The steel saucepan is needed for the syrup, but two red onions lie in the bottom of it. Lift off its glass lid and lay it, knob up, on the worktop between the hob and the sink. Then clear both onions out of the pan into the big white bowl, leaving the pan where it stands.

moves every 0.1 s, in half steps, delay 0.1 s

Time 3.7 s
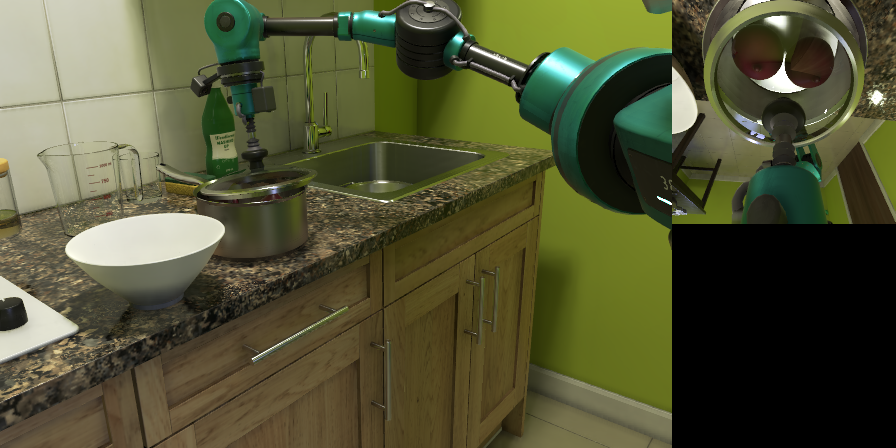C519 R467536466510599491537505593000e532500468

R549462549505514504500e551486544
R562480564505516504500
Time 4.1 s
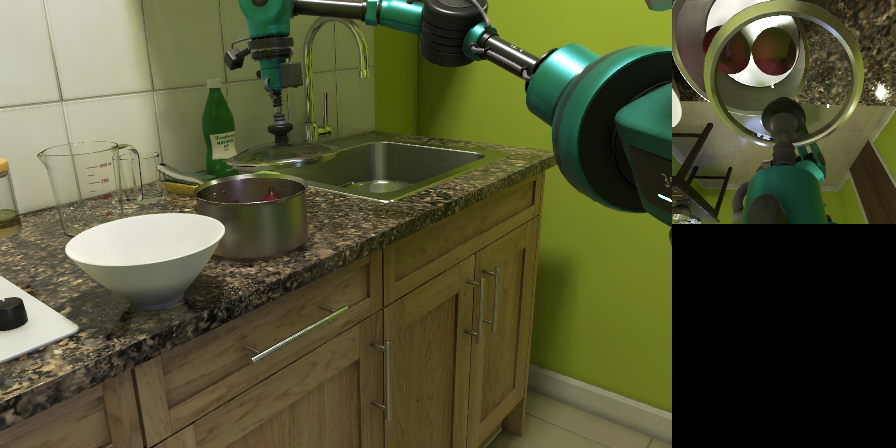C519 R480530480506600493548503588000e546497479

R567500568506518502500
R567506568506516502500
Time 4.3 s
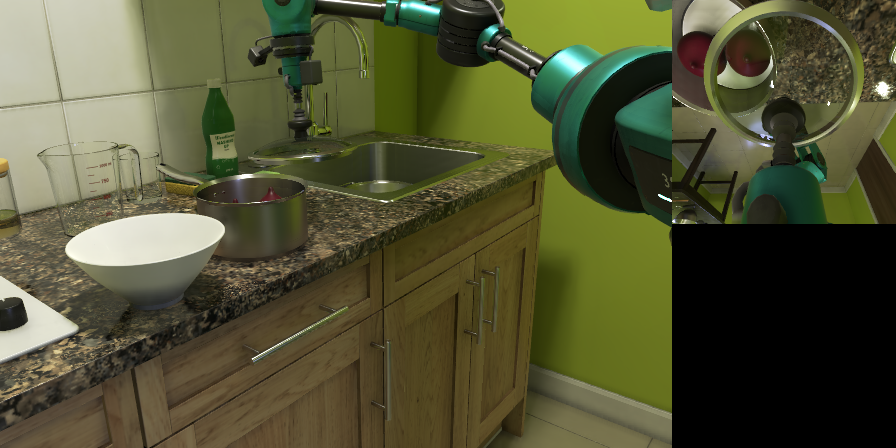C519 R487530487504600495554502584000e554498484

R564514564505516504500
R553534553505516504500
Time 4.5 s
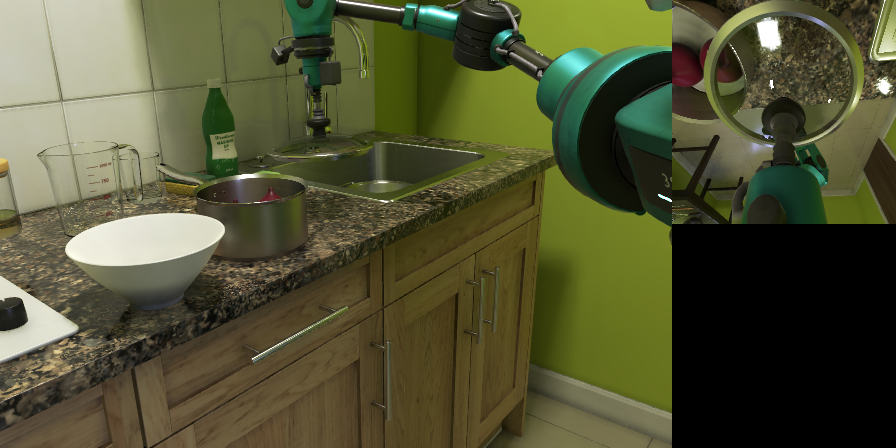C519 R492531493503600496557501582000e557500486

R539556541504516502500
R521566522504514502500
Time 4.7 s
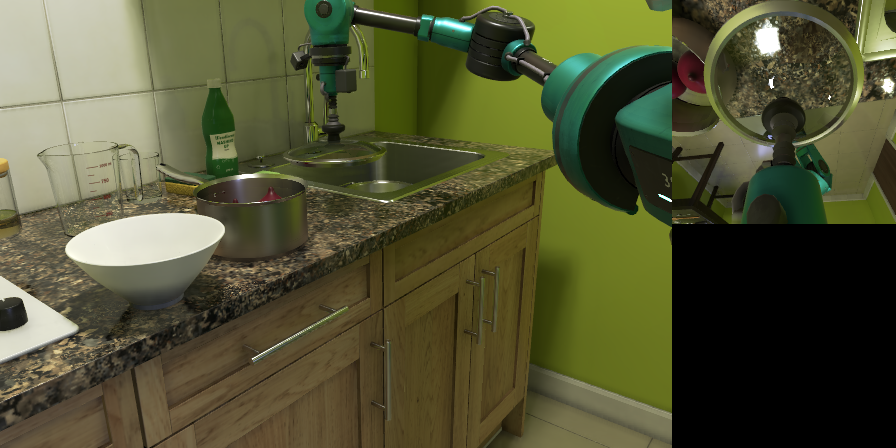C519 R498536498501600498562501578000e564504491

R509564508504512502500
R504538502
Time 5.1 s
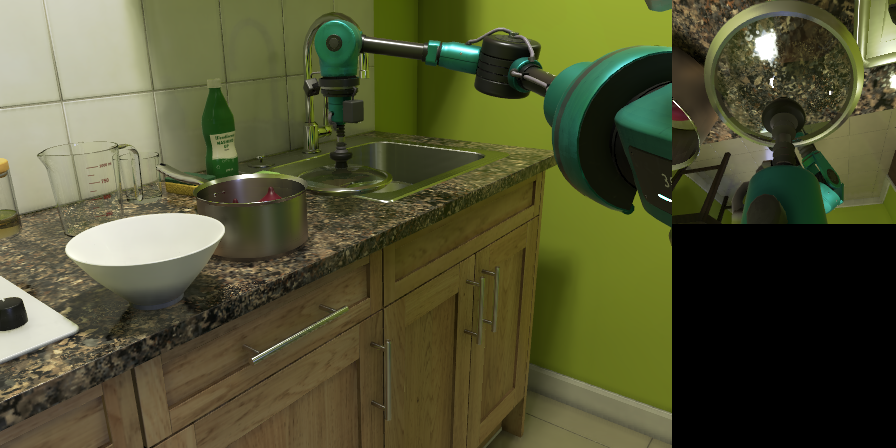C519 R500547500500600500568500574000e569512494

R500498500
R500502500
R500522500
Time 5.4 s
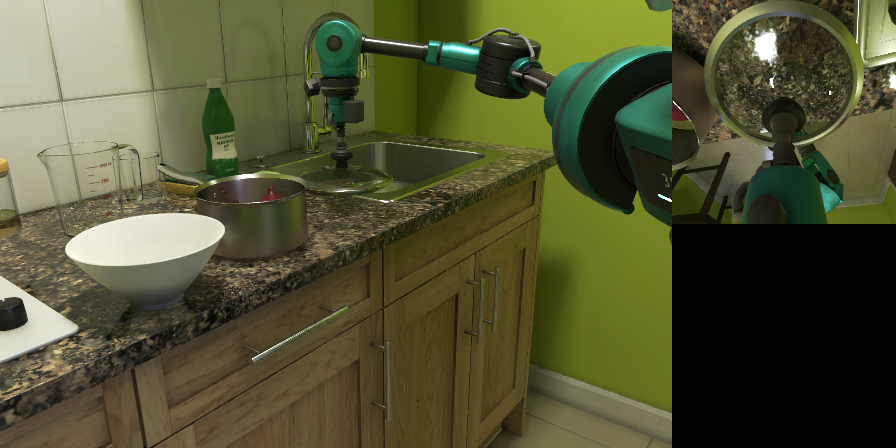C519 R500547500500600500568500574000e569512494

R500544500
R500552500
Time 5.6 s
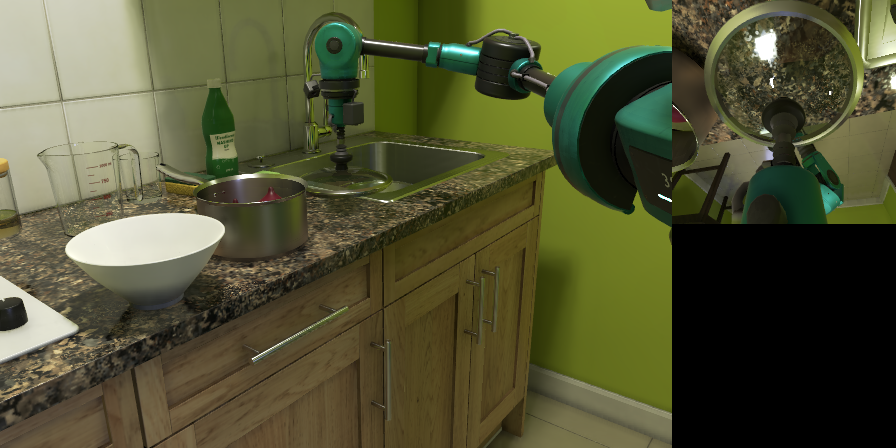C519 R500549500500600500568500574000e569513494

R500548500
R503538499
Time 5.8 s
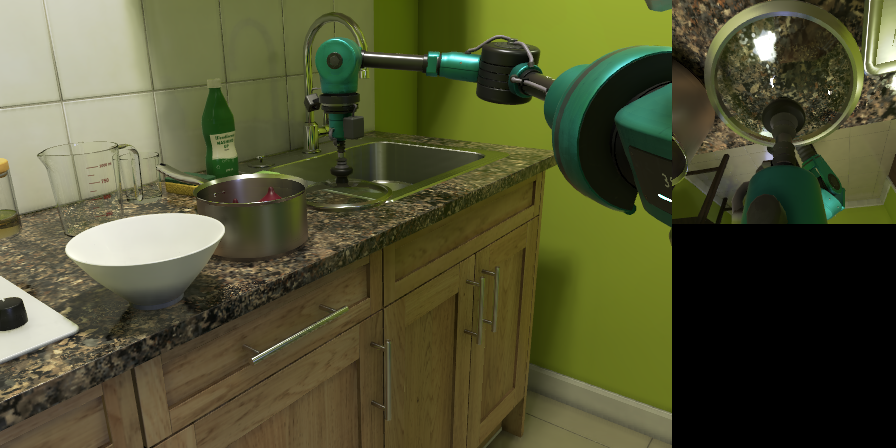C519 R500555500500600500568500574000e569516495

R501528498500500500530
R500514500
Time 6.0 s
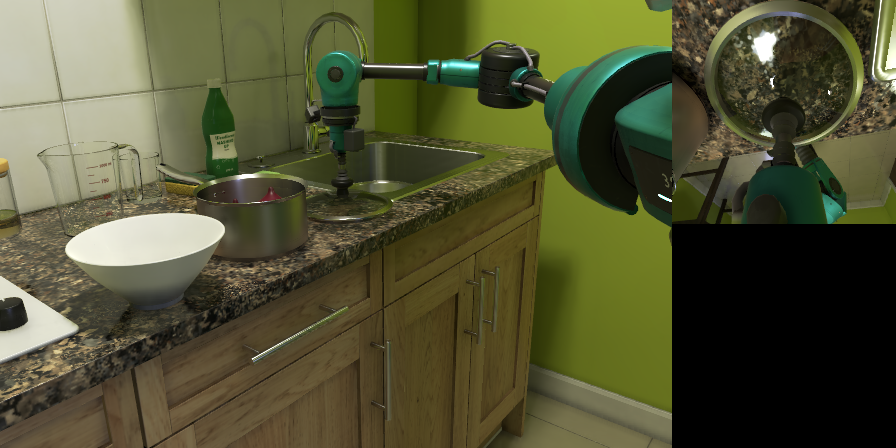C519 R500560500500600500568500574000e570517495

hold
hold
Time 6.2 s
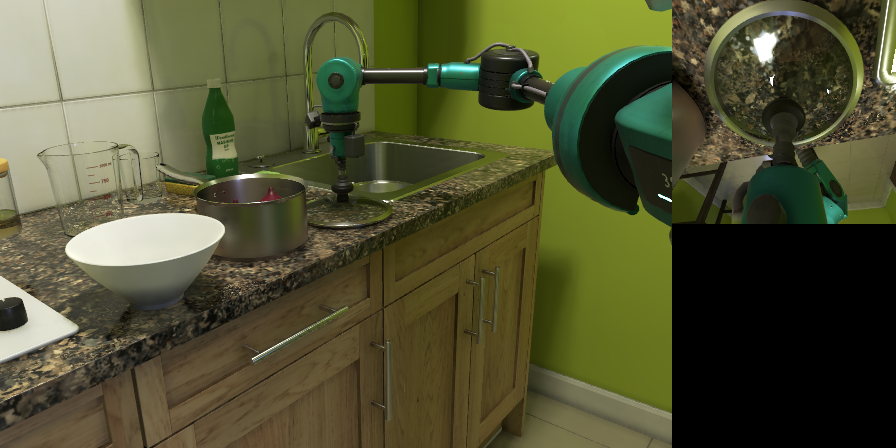C519 R500561500500600500568500574000e570518495

hold
hold
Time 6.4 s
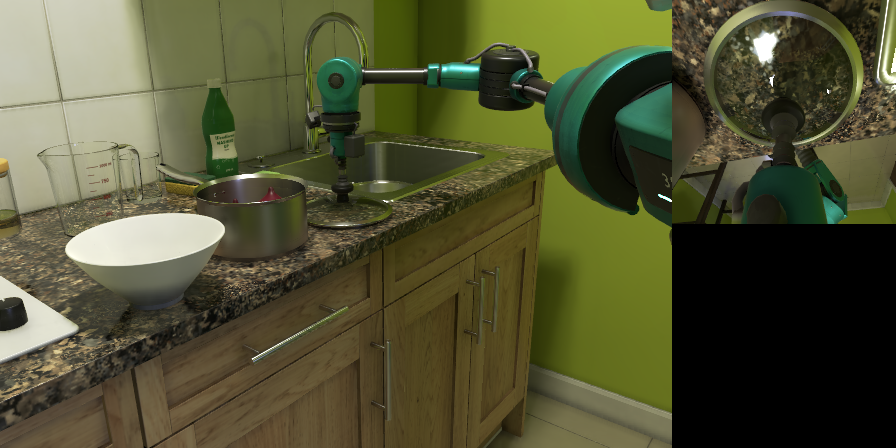C519 R500561500500600500568500574040e570518495

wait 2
R497464497498500506500
R491430492494500513500e506504502
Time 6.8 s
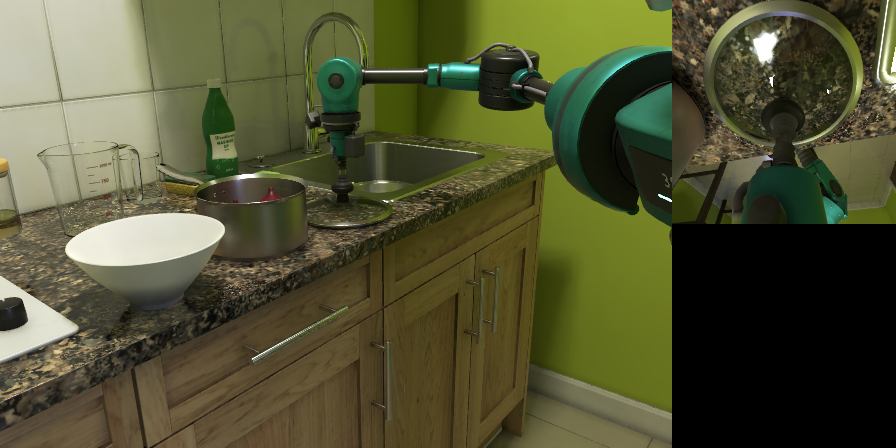C519 R500561500500600500568500574040e570518495

R476422474491500522500e503496499
R458436456488502528500
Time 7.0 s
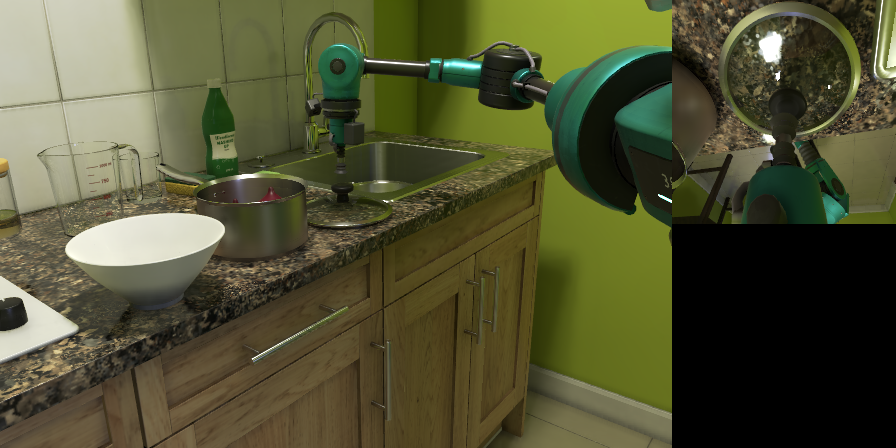C519 R498552499493600497567507573040e570518495

R442452438488500532500
R433476428487500531500
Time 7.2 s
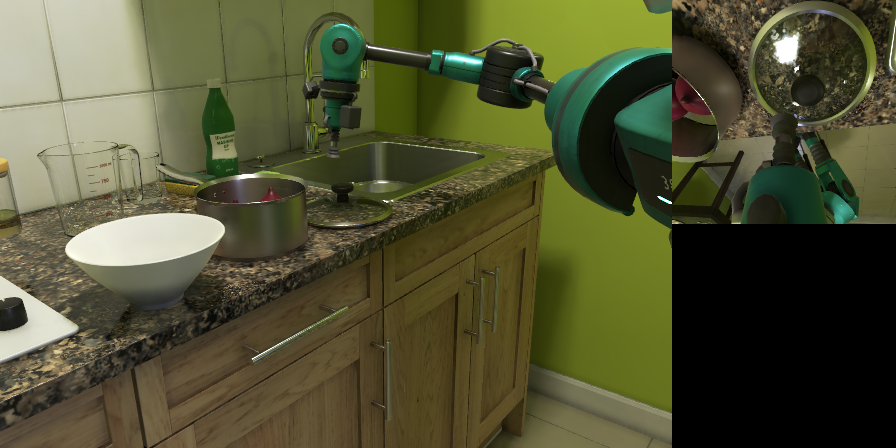C519 R495546495485599493567515573040e570516495

R430492424487500531500
R428500423487500531500
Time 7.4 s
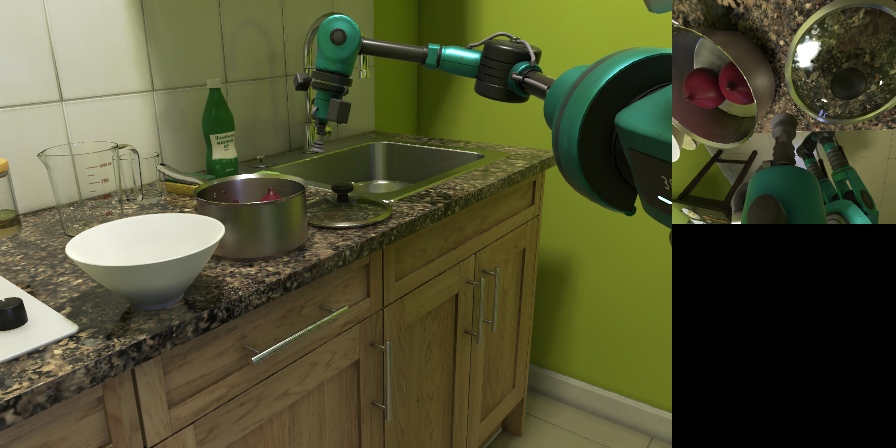C519 R487543487474596489564526572040e568514494

R431508427487500531500
R434516430487500531500
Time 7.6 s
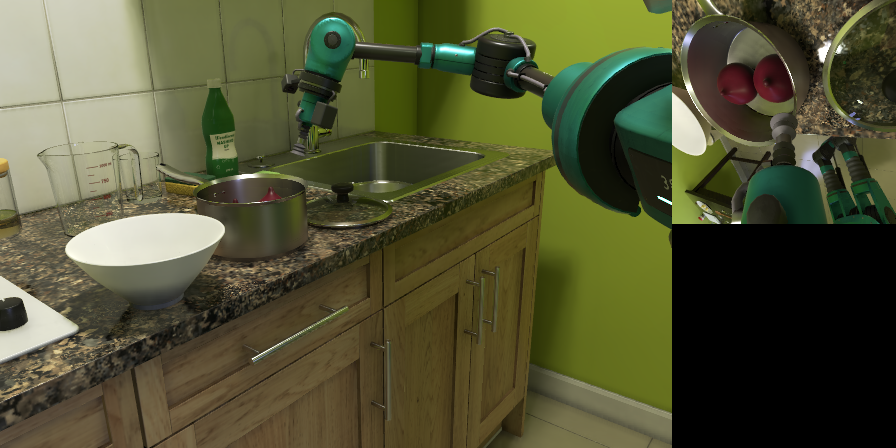C519 R480543479463592485561536571040e566512493

R442528438487500529500
R452534449490500524500
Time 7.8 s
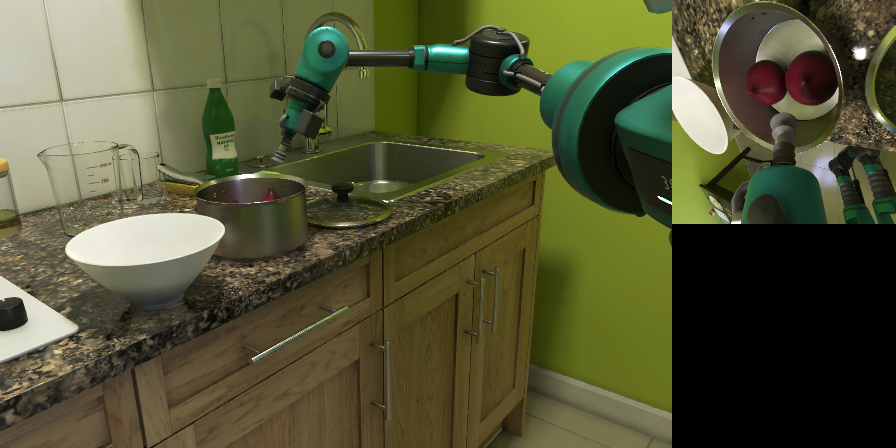C519 R472545471453586480556546568040e563511492

R473524471494500515500
R491510490
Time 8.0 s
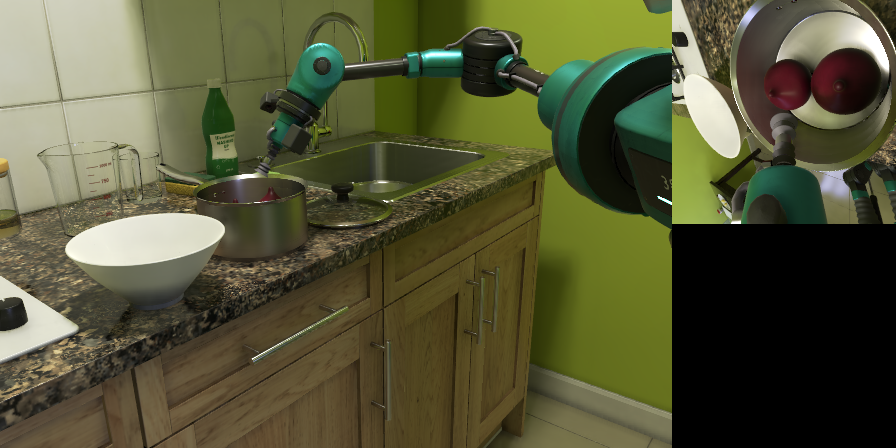C519 R467548465446581477552554567040e561511491

hold
hold
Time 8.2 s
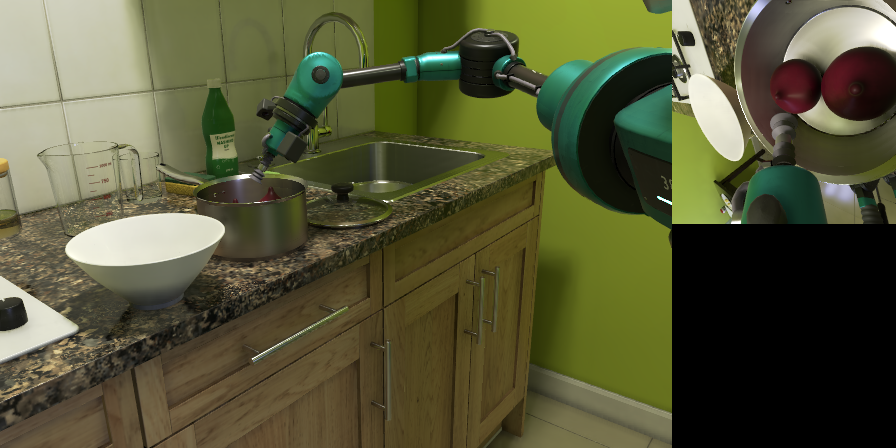C519 R466549464444579476550556566040e560511491

R496534498500500500460
R492564499
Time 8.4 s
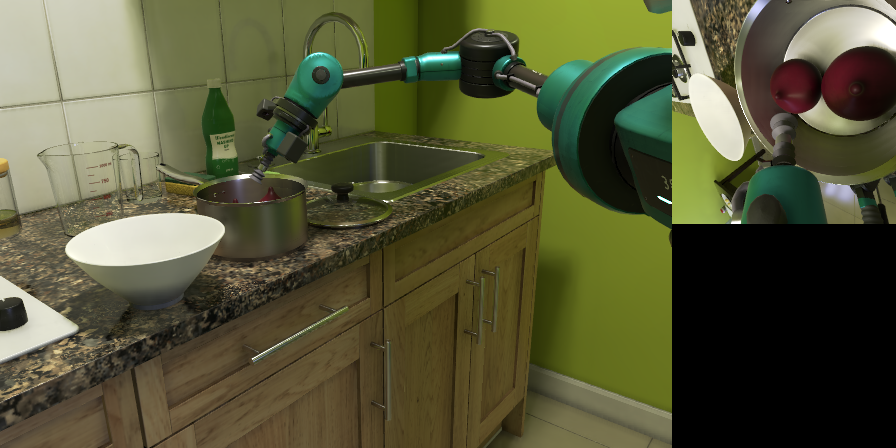C519 R466549464444579476550556566040e560511491

R486562496
R483542493
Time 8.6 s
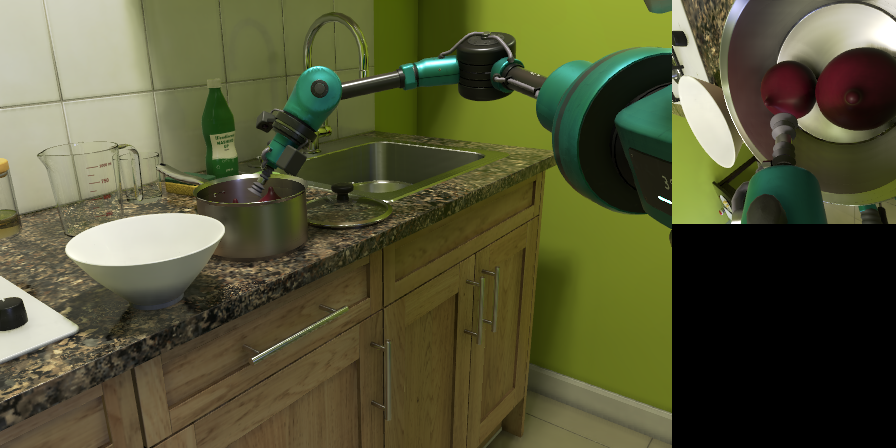C519 R465556464444579476550556566040e559512491

R489520495
hold
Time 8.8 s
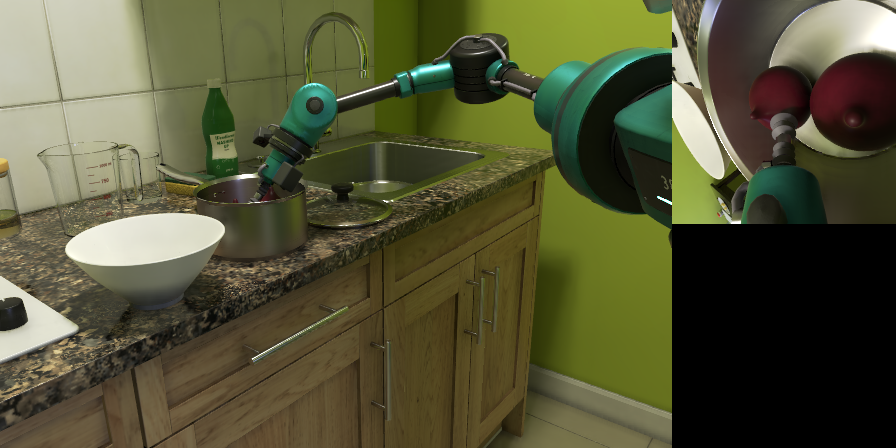C519 R463562463444579476550556566000e556513490

hold
hold
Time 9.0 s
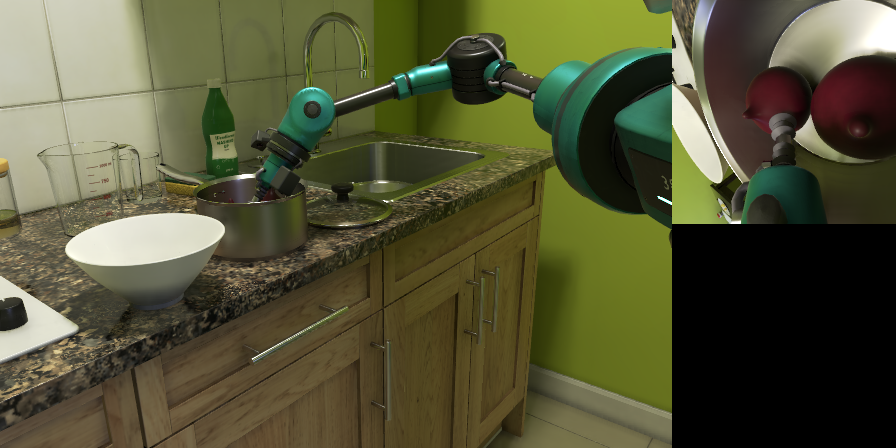C519 R463562463443579476550556566000e556513490

R500464500
R500424500500502500500e509482499
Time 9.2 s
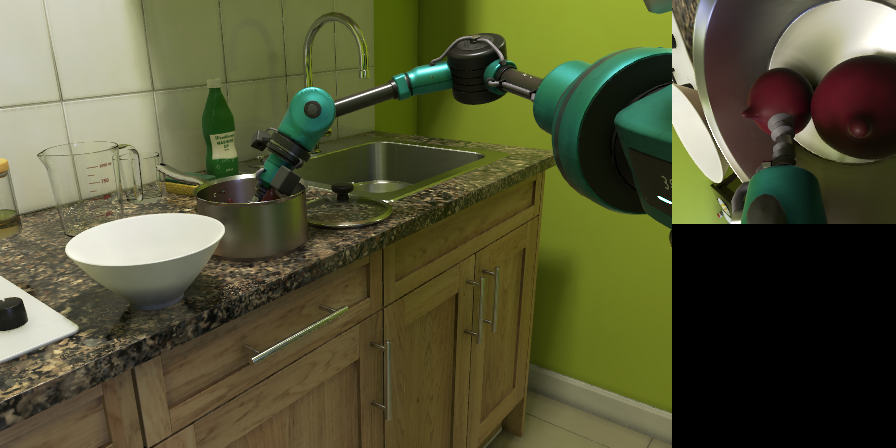C519 R463562463443579476550556566000e556513490

R499402493500510500500e506472496
R494402484500520500500
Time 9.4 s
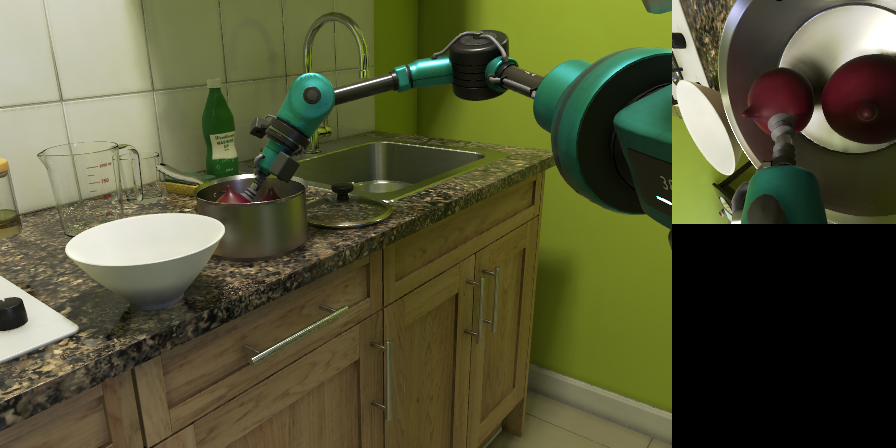C519 R463554463443579476551556566000e557511490

R480414461500524500500
R469434435500526500500
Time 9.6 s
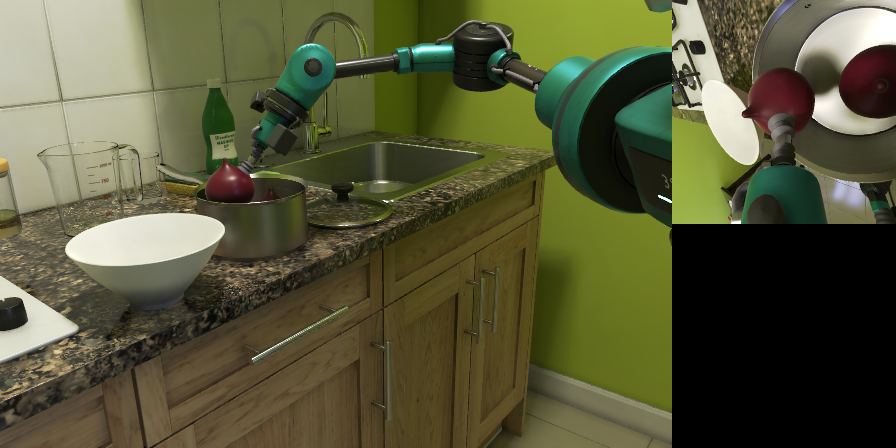C519 R462543461442579481555556562000e557506489

R462462421500526500500
R464484421500522500500
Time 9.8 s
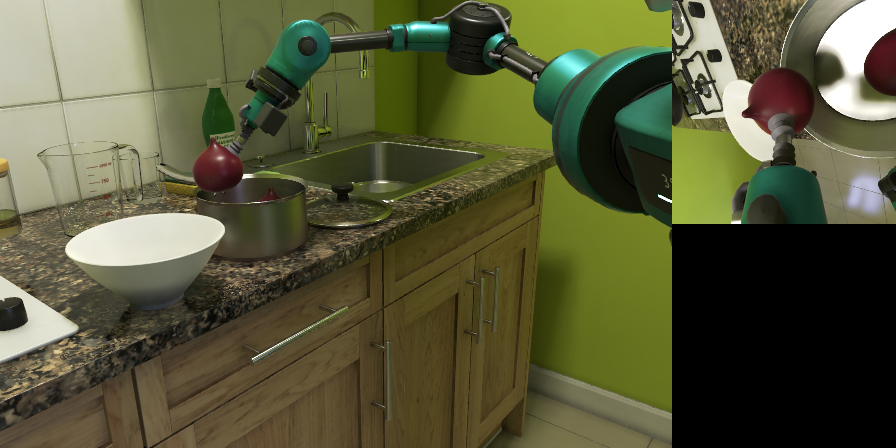C519 R459536454440579487561556556000e552499484

R477496451500514500500
hold
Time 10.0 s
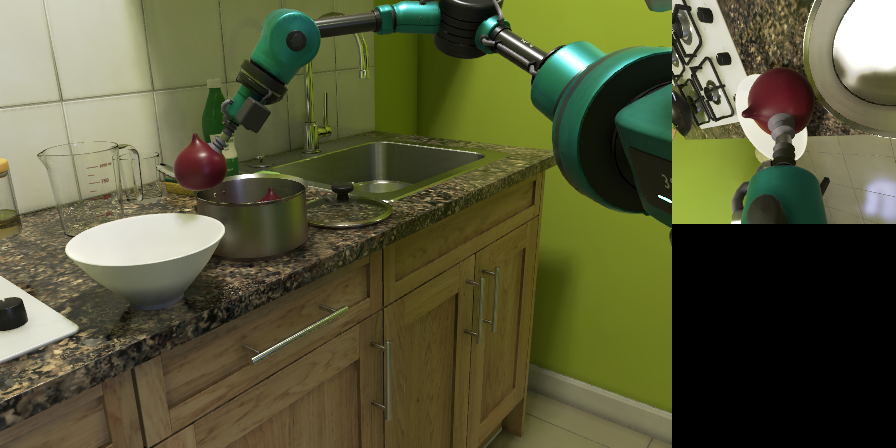C519 R455534446439579492566556551000e547492477

hold
R502500501
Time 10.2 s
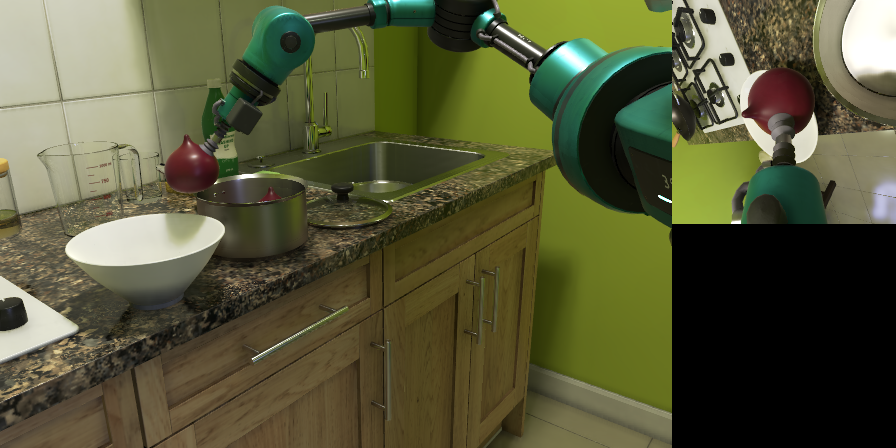C519 R454534443439579494567556549000e545491475

R497500492
R484500467500506500500
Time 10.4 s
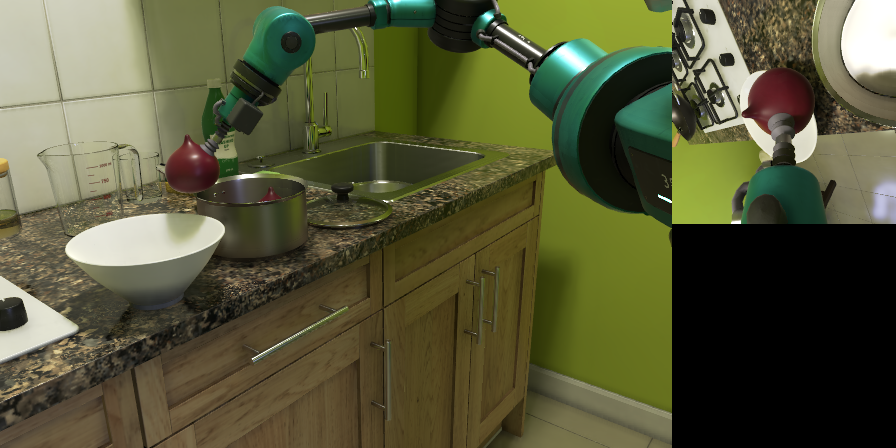C519 R454534444439579493567556549000e546491475

R470502437500514500500
R461514418500516500500e443486434
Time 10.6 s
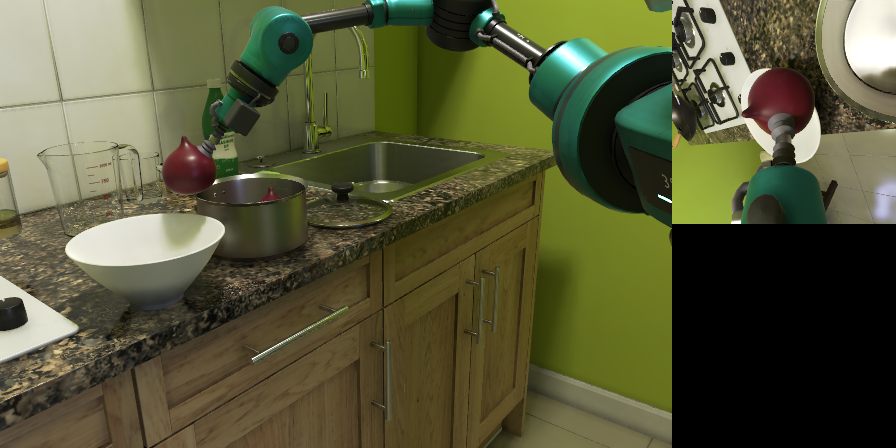C519 R452534441439579494568556548000e543490473

R462530416500516500500e438510441
R468550432499516502500e443526451
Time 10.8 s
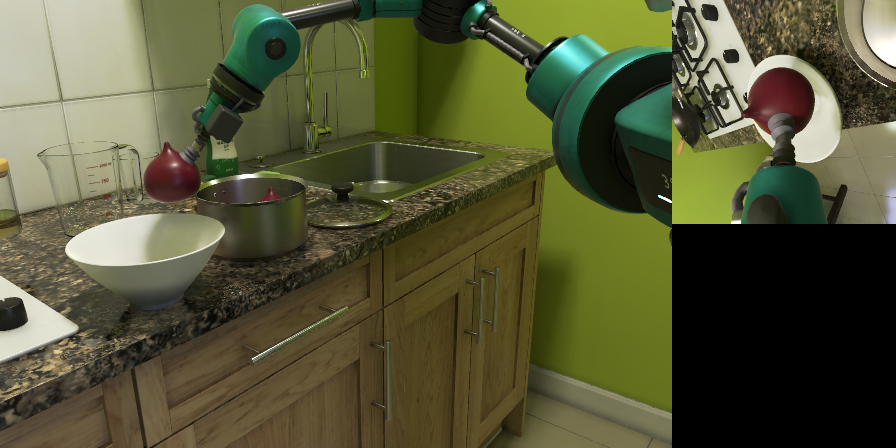C519 R447536429439579499572555543000e534489462

R475566446499516502500e449540463
R485578465500514500500e457552479
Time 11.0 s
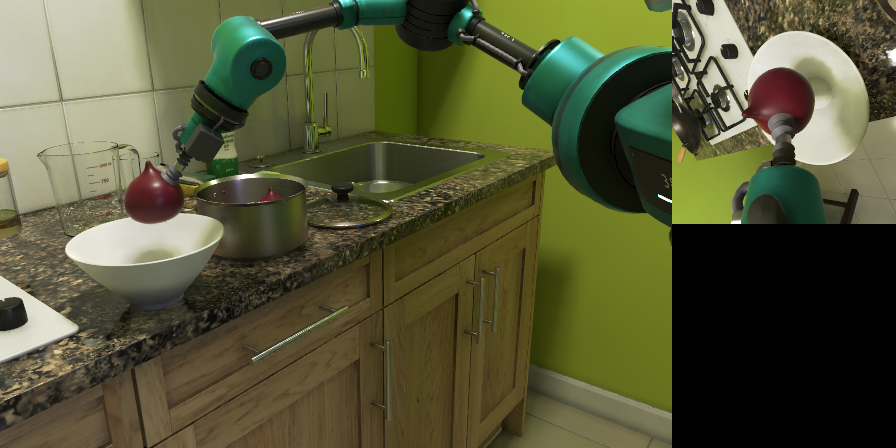C519 R444541424439579502573556539000e531490460

R491578481500512500500e465554489
R497566492498508499500e478546499
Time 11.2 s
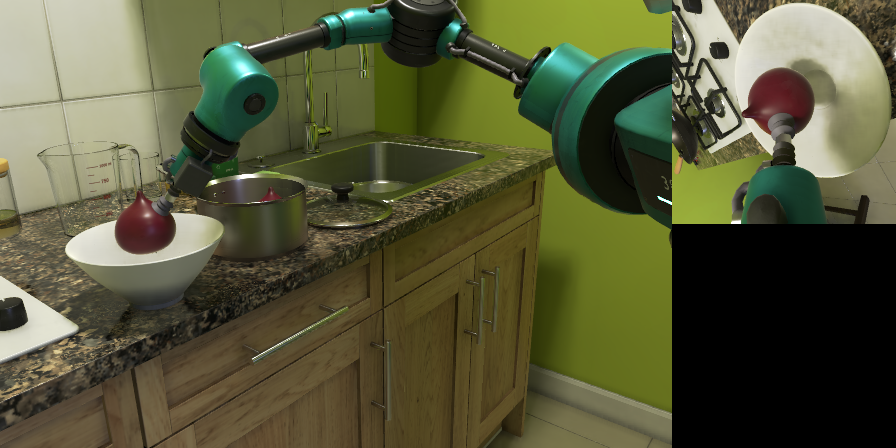C519 R442551419439579506576556534000e524499456

R501550498498504499530e487538505
R502524501e495522507
